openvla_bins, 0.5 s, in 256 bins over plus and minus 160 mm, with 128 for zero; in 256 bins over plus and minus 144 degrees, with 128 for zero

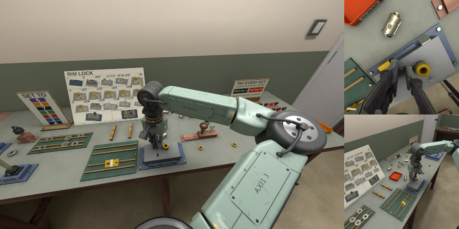R -65 130 543, 0 79 61, 91 26 -34, 14. Base. Camera 491, 0 -79 -61

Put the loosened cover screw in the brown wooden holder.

126 125 131 128 173 163 29 128 128 128
